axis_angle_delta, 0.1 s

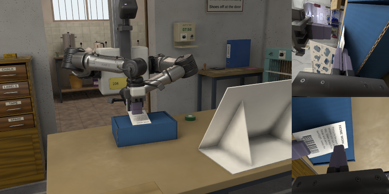R 646 -81 129, 0 0 -100, 100 -4 0, 0. L 556 -61 102, 98 -4 -18, -18 1 -98, 0. Base. Camera 1599 -324 431, -93 27 -24, 29 96 -3

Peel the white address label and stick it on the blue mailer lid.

right position: -0.1 1.4 -2.8; rotation: 0.50 -0.70 -0.51 0.1; gripper: 0.0
left position: -0.3 -0.1 -0.5; rotation: -0.55 0.13 -0.82 0.1; gripper: 0.0
base: 0.0 0.0 0.0
